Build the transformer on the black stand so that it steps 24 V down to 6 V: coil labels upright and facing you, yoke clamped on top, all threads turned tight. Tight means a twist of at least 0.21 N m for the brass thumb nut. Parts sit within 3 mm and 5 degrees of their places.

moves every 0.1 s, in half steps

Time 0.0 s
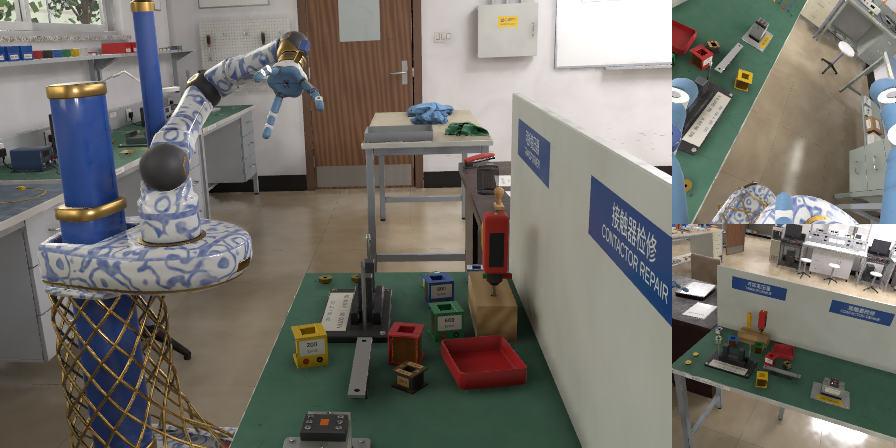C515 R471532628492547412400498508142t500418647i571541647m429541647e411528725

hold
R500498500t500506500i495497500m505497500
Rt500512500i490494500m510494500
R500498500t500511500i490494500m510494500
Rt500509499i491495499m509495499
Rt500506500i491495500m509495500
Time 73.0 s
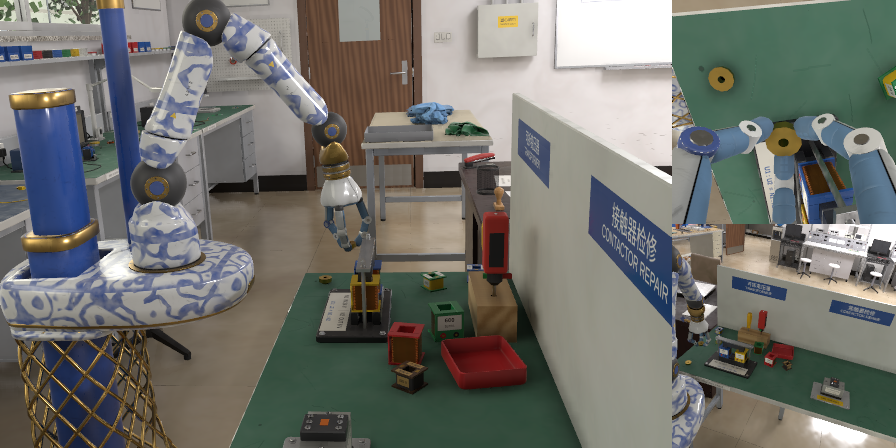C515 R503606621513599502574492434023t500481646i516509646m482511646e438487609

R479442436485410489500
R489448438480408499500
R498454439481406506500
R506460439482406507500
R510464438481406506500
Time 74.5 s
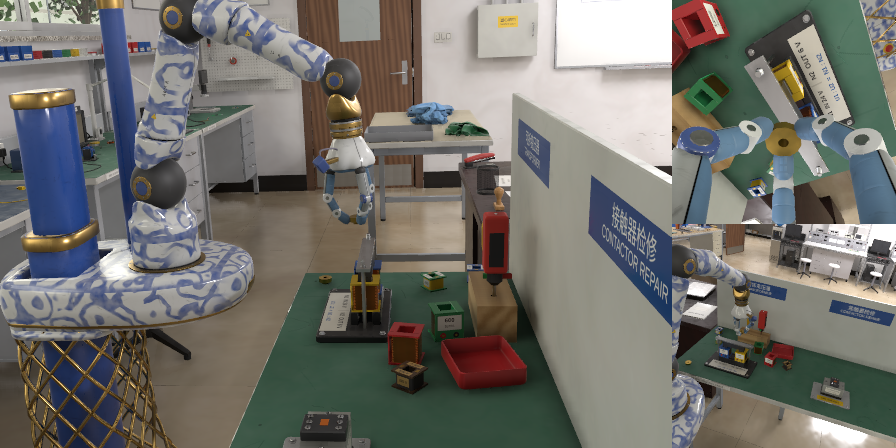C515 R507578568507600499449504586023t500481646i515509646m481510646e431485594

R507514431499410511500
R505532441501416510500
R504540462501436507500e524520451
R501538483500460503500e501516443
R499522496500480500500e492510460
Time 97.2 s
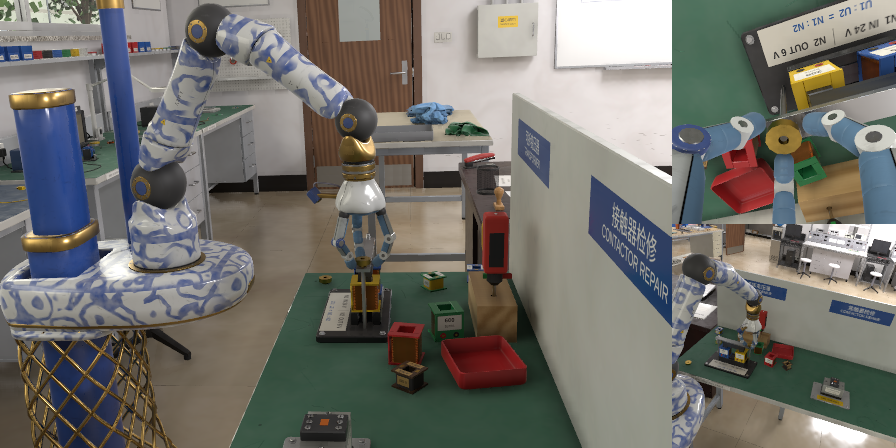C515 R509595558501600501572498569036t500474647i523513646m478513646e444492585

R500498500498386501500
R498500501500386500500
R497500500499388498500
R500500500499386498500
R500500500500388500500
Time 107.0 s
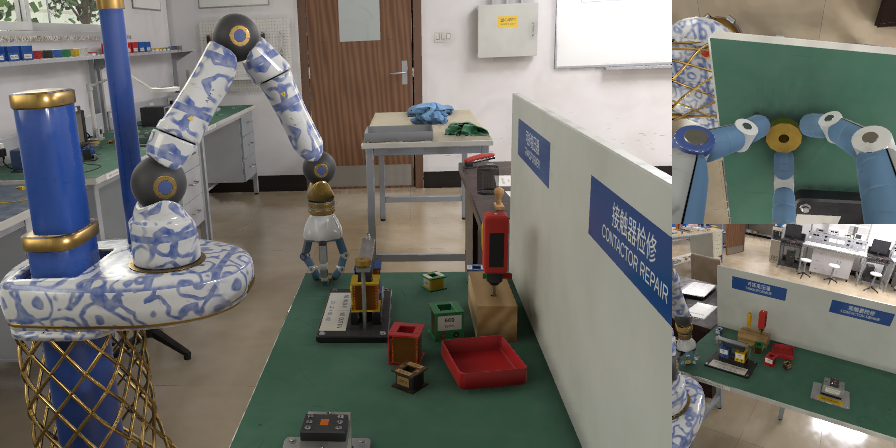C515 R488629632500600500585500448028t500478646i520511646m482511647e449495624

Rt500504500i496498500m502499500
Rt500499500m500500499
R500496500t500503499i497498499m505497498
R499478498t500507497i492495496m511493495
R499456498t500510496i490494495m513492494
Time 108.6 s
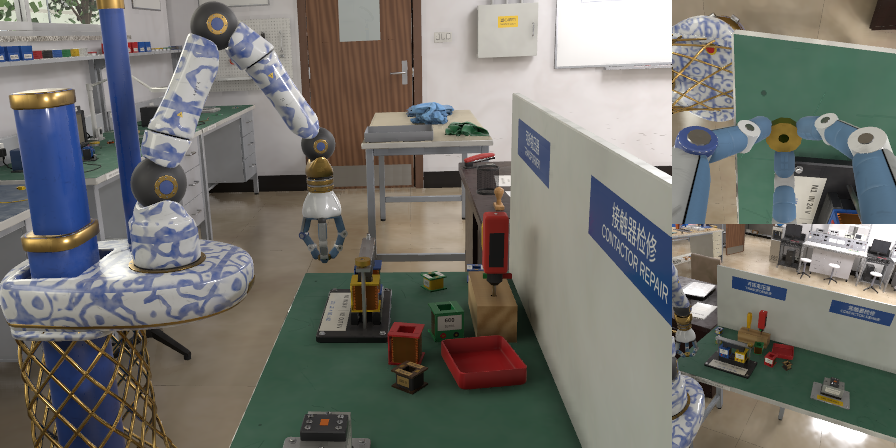C515 R488615631501600501588500453023t500480646i517510645m484510646e439489620

R511464491500442494500
R513458491499424493500
R514456488498416491500
R515458490496412493500
R514460488496410495500
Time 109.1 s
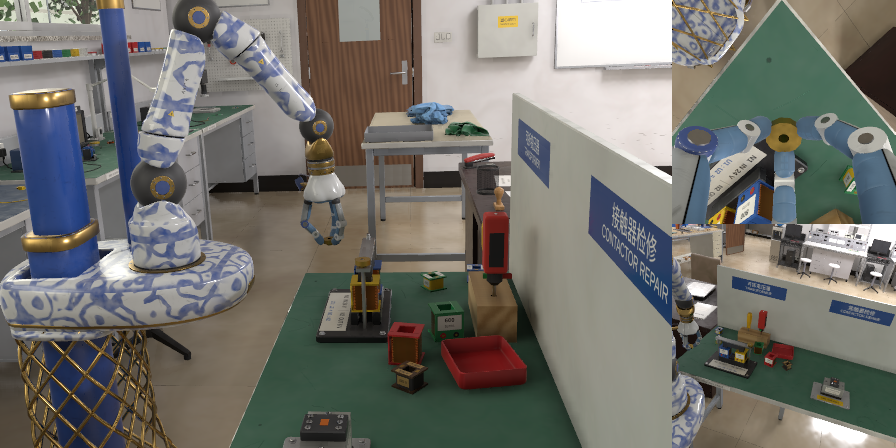C515 R492604629507600502597493523023t500480646i517510645m484510646e432485612

R512462490495410497500
R512462490493408498500
R512462490492408499500
R512466490492408499500
R512466490493408501500i488491493m514489492
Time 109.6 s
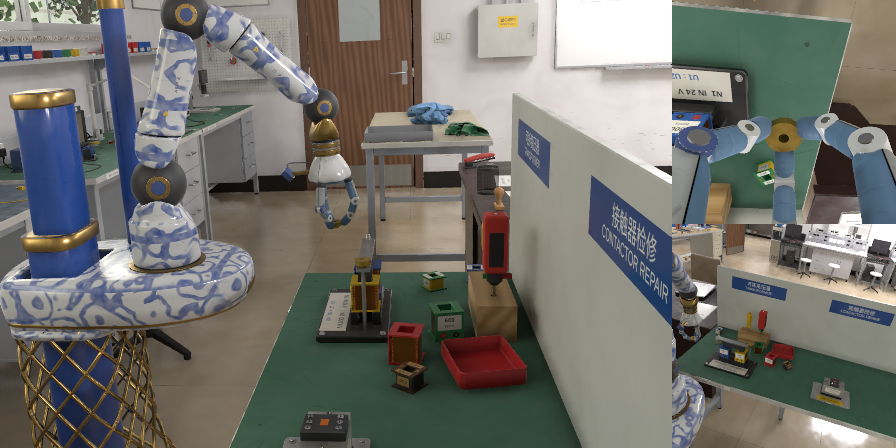C515 R496594626508600502544495590023t500480646i517510645m484510646e428484608

R512466487493408504500
R514468485493410504500
R514468483494408502500
R513468481494408502500
R515470477497408503500
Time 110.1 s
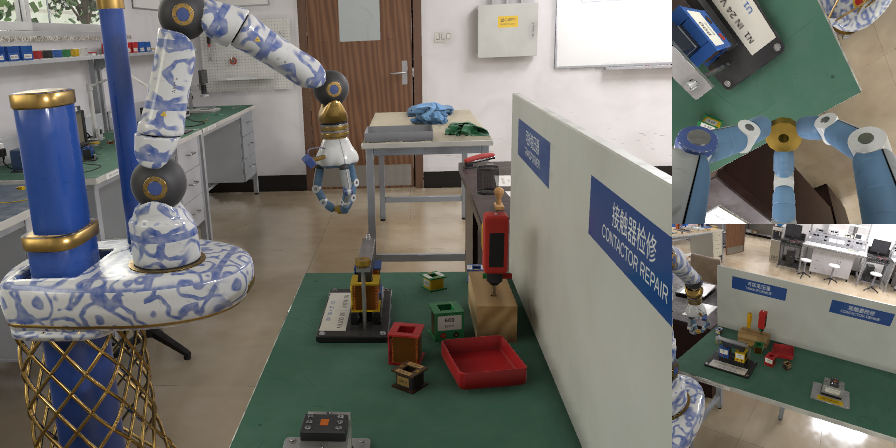C515 R499585621504600501458501591023t500480646i517510645m484509646e427483606

R518472474497408503500
R521478469496406501500
R521486466497410500500
R521500466498414501500e519504497
R519514467498422501500
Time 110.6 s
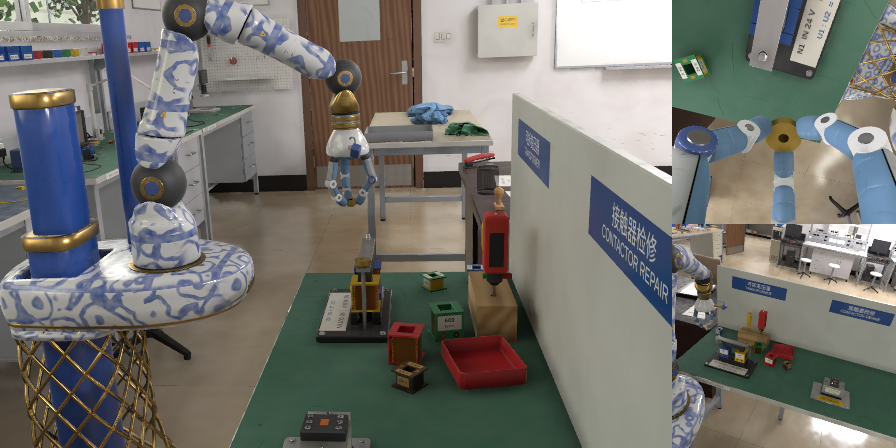C515 R505580613501600501404501526023t500480646i517510645m484509646e430484605

R513526478498450501500e524508485
R506528489500476500500e517506477
R502518496t500511495i490492495m512491494e508504485
Rt500509496i493493496m509492495e500500494
hold
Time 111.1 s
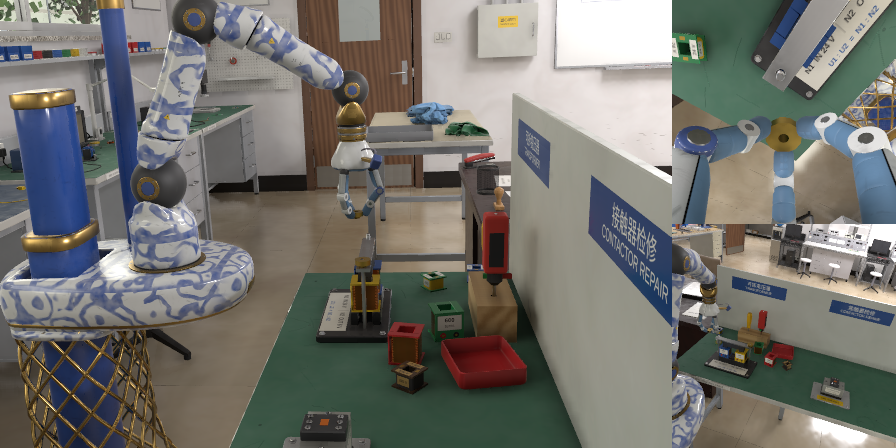C515 R507585610501600501400501502023t500480646i518510646m484509646e435486601

hold
R510504484t500510496
R521508469
R526514462
R523518465
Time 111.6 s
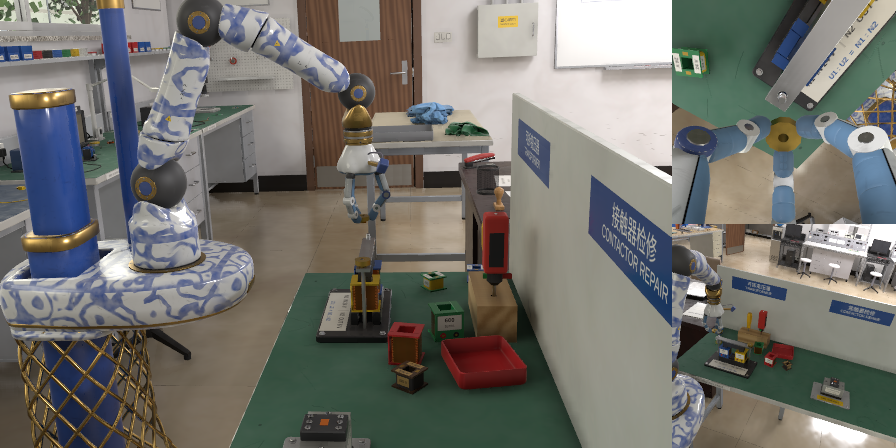C515 R511587604501600501400501502024t500479646i518509646m484509646e438487597

R513518478
R505516493
R502514499497500500500
R500512500
R500508500
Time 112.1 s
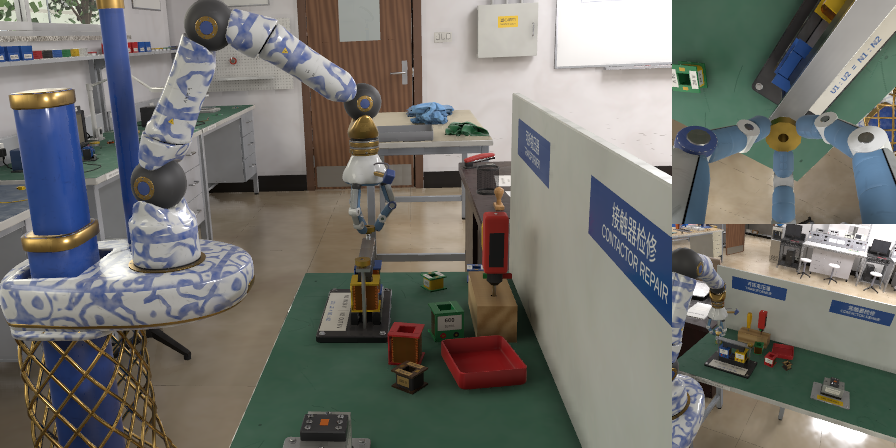C515 R513592602501600500400501502024t500479646i518509646m484509646e442489595

R498506501
R498504501
R500502500
hold
hold
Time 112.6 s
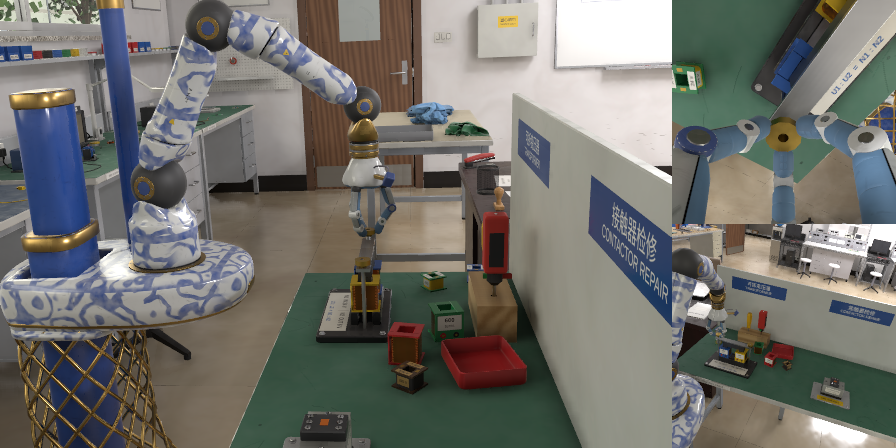C515 R512593602501600500400501502024t500479646i518509646m484509646e442489594

R500500500500506500500
R502502499500514500500
R502504499502530499500t500511495i491493496m510492495
R502504499502550499500
R500502497500570500500t500513495i490492495m512490494
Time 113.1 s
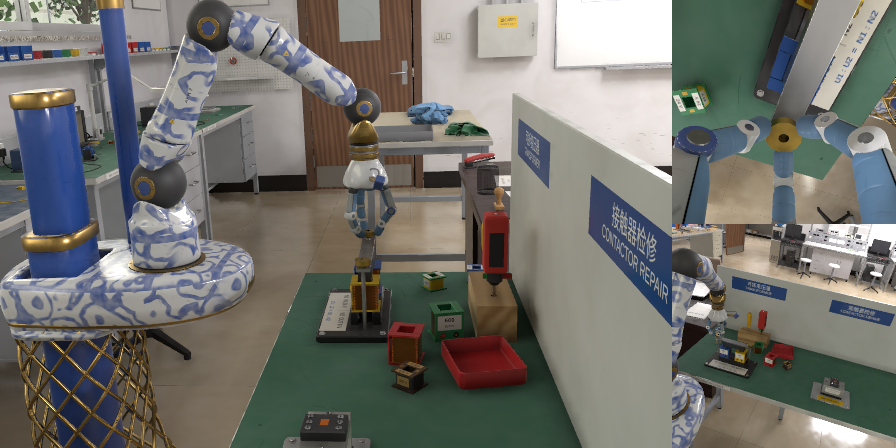C515 R513594602501600501405501533024t500480646i518509646m484509646e443489595

R500500497500586500500t500513494i488491493m513489492
R500500497500598500500t500515493i486490492m515488491
R499500498501610502500
R499500498501612502500
R499500498500612500500
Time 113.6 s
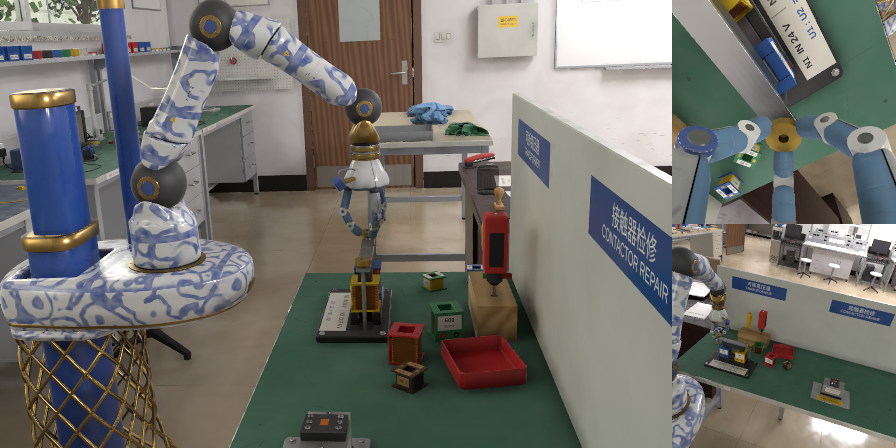C515 R513594602501600501475500597023t500480646i518509646m484509646e443489599

R497500497500614500500
R497500497500616500500
R497500500501616502500
R497500500503612500500
R497500500500614500500
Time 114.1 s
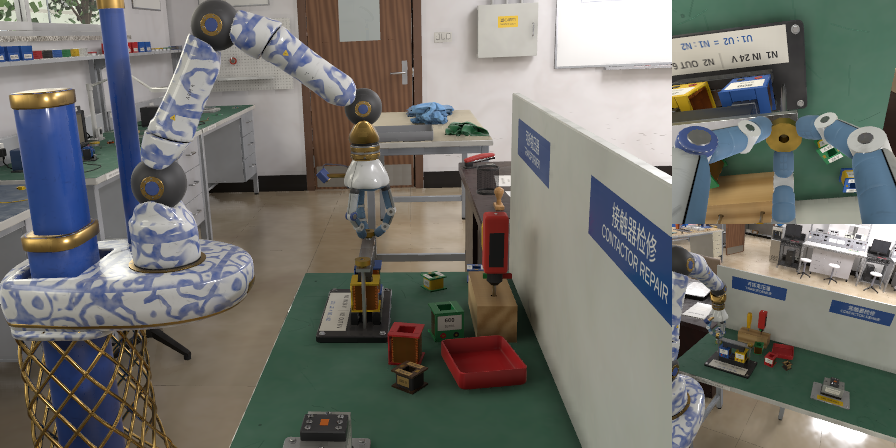C515 R513594601501600501575499566023t500480646i517510646m484509646e443489603

R496500501500614500500
R496500501501612502500
R498500501503612500500
R498500501500614500500
R497498503500614500500
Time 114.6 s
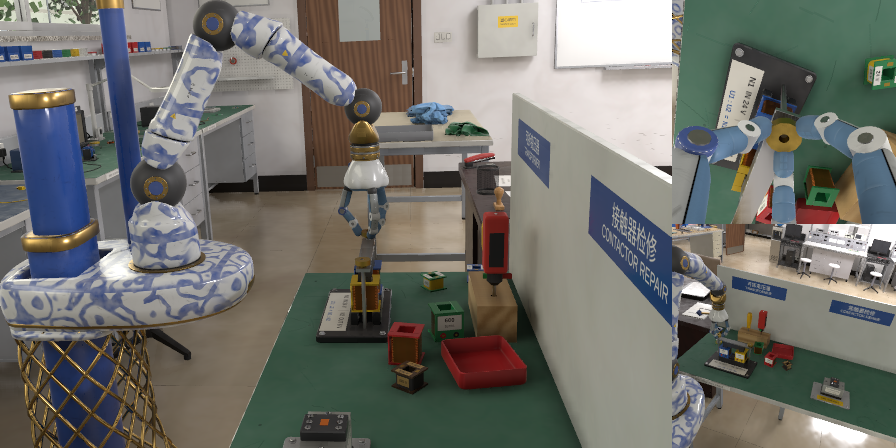C515 R513594601501600500593499464023t500480646i518510646m484509646e443489607

R498498501502612499500
R498498501502614499500
R500498503502614499500
R500498503502612499500
R500498503500614500500
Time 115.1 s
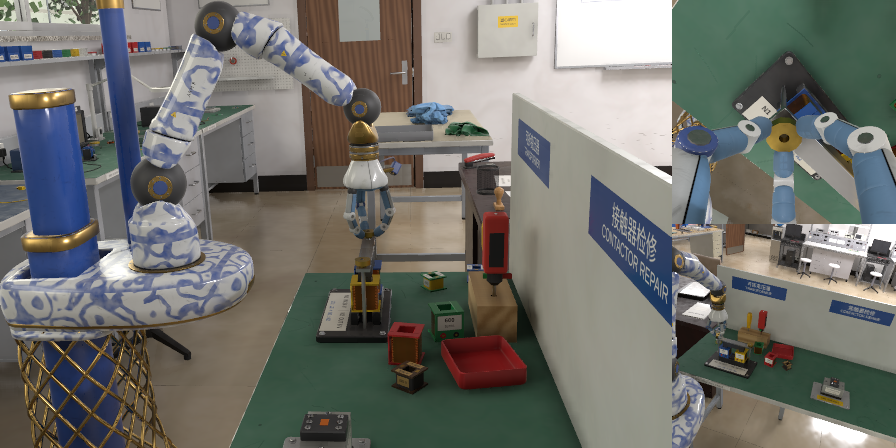C515 R513594601501600501511500401023t500480646i518510646m484509646e443489611

R501498502500614500500
R501498502502612499500
R501498502502612499500
R501498502500614500500
R501498502500606500500
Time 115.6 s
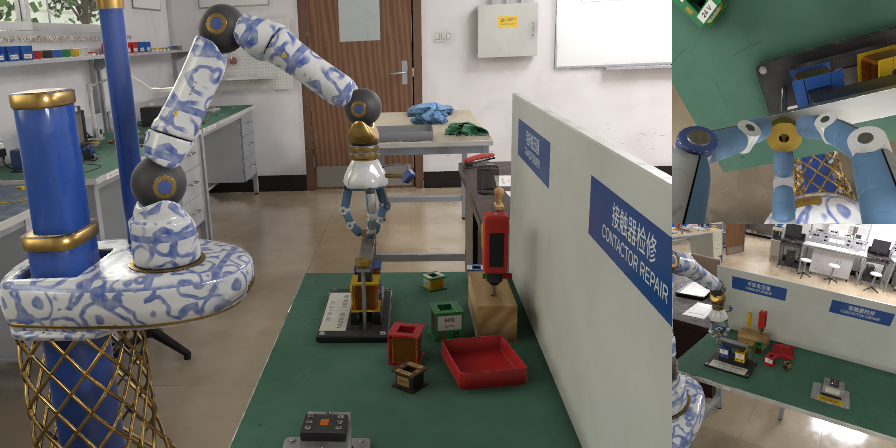C515 R513594601500600501417501444023t500480646i518510646m484509646e444491617

R502498499499564498500
R502498499499522498500
hold
R502498499500500500500
Rt500511495i489493494m512491493
R502498499500494500500t500504498i496497498m504497498
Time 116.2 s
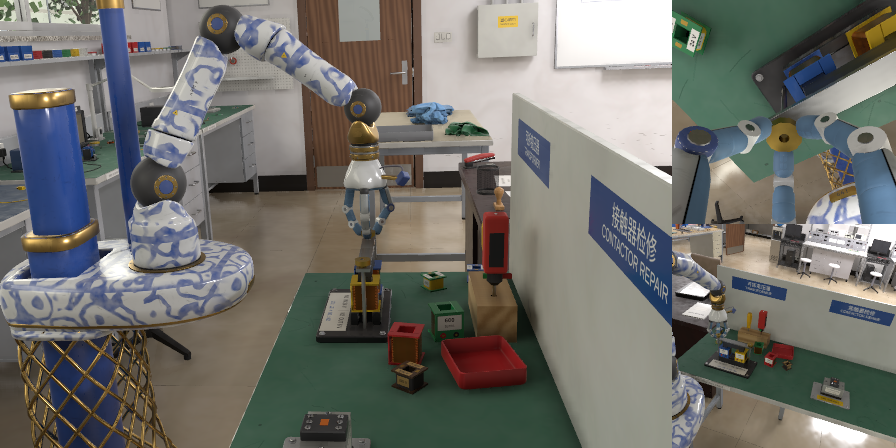C515 R513594602501600500408501461023t500480646i518510646m484509646e444491619

R502498499500488500500t500499500i501500500m499500500
R502498499500478500500t500499500i501500500m499500500
R500498500500466500500t500498500i502500500m499500500
R500500500500446500500t500498500i502500500m499501500
R499500498500424500500t500496500i503501500m498502500
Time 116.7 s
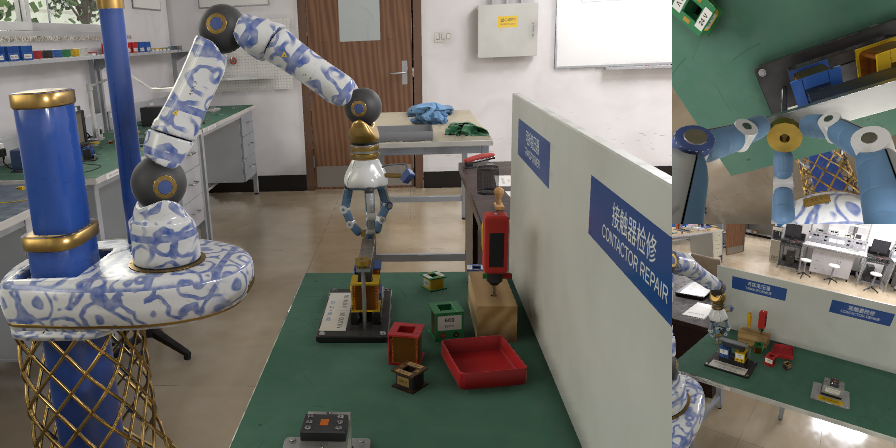C515 R513594601501600501423501436029t500478646i520511646m481510647e444491617

R500500500500406500500t500498500
R500500500500392500500t500498500m496502500
R500500500500386500500t500499500
R500500500500384500500t500498500i501501500
R499500498498384501500
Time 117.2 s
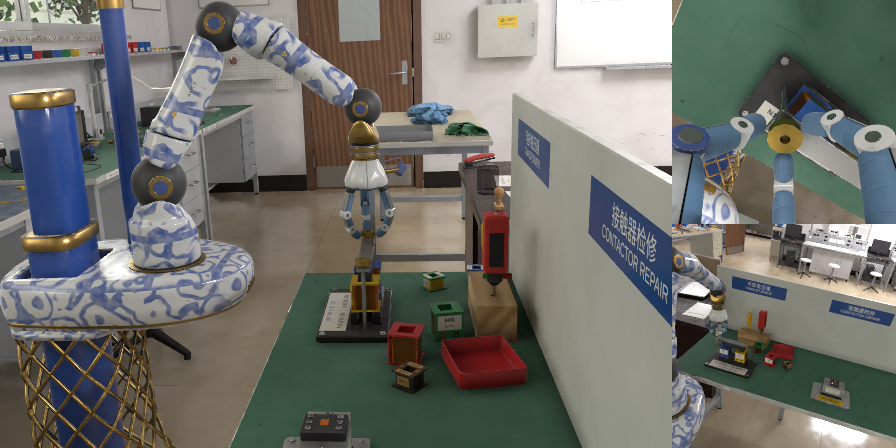C515 R513594601501600501514501401036t500474646i522512646m477513647e444490611

R499500498498386501500
R500500500500386500500
R500500500500384500500
R500500500500384500500
R500500500500384500500
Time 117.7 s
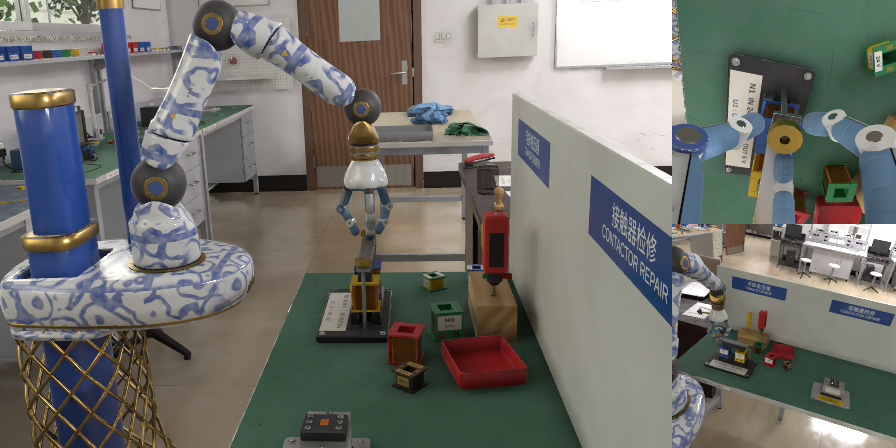C515 R513594601501600500595499469037t500473646i523513646m477513647e443489606

R500500500500386500500e501500492
R500500500498386501500
R500500500498386501500
R500500500500386500500
R500500500500386500500
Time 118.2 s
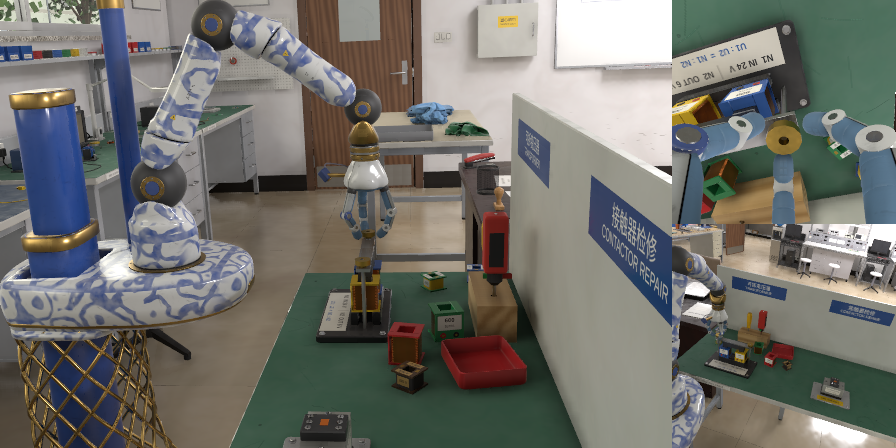C515 R513594601501600501571499571037t500473646i523513646m477513647e443489603

R500500500500384500500
R500500500498386501500
R500500500498384501500
R500500500500384500500
R499498498500384500500
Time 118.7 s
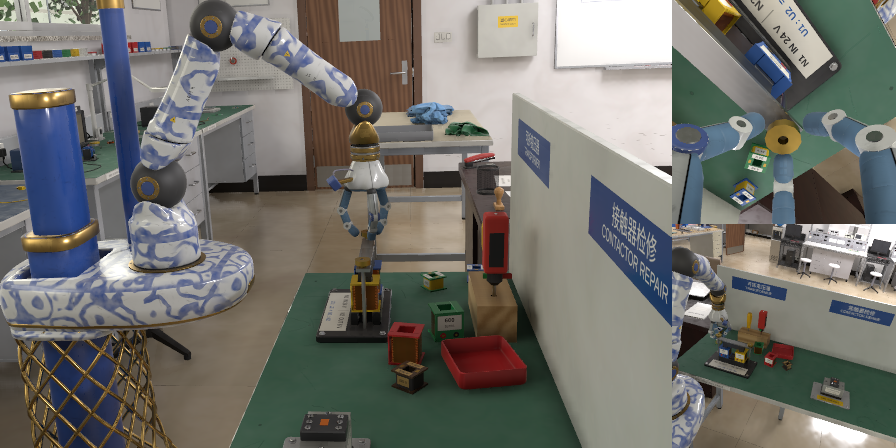C515 R513594602500600500478500598037t500473646i523513646m477513647e443489598

R499498498499384498500
R500500500500394500500
R500500500500434500500
R500500500500476500500
hold
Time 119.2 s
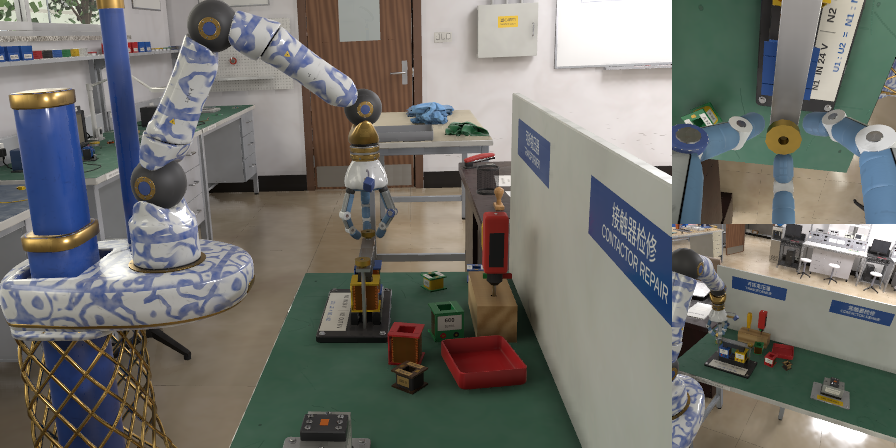C515 R513594601501600500412500548037t500473646i523513646m477513647e443489595

hold
R502500499500504500500t500502500i498499500m503499499
R502500499500510500500t500507500i493496500m508496499
R501500502500518500500t500511501i490495501m510495500
R501498502500528500500t500501500i498499500m502499500
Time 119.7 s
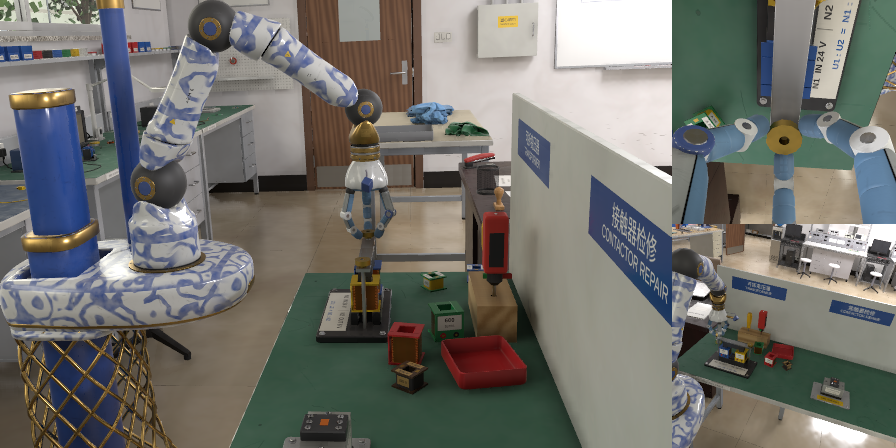C515 R513594601500600500416500554026t500479647i518510647m482510647e443490595

R500498500500550500500t500503498i494497497m506496497
R500502500502572499500t500508494i488494492m511492492
R500500500502592499500t500512494i484492491m515490491
R500498500500604500500i484493491
R500498500500610500500
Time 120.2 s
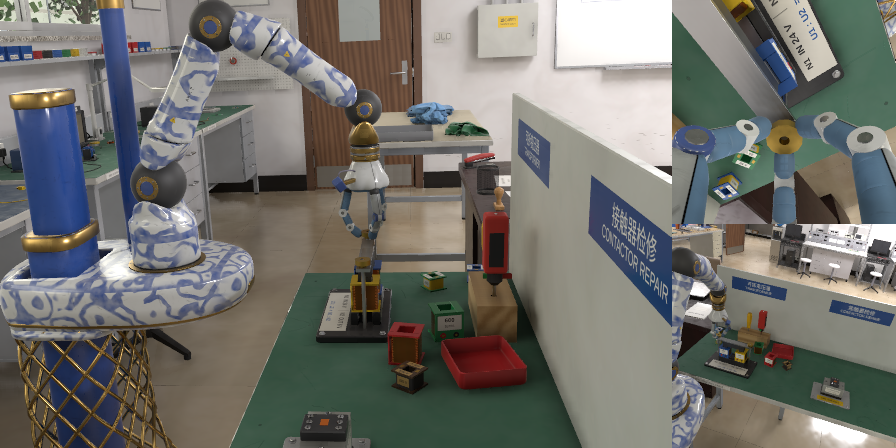C515 R513594601501600501473500596023t500480645i518509646m484510645e443489598

R500498500500610500500
R500498500500610500500
R500498500502610499500
R500498500502610499500
R500498500501612502500
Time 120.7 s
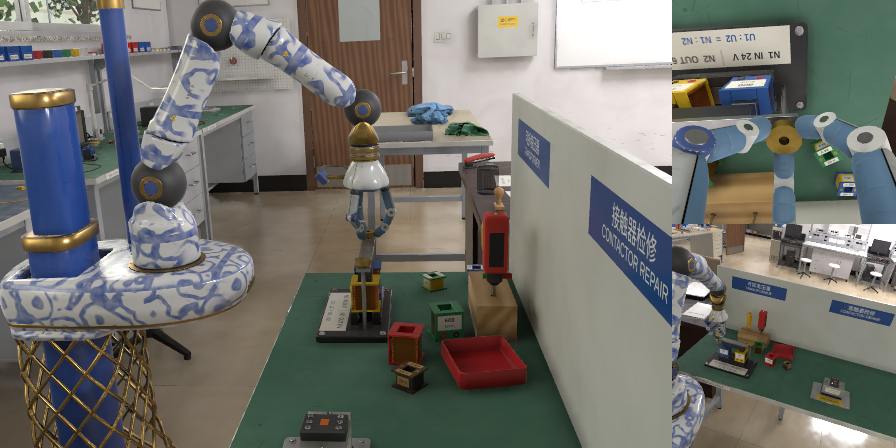C515 R513595601501600500571499571023t500480645i517509645m484509645e443489602

R500498500501612502500
R500498500502610499500
R500498500502610499500
R500498500500610500500
R500498500500612500500
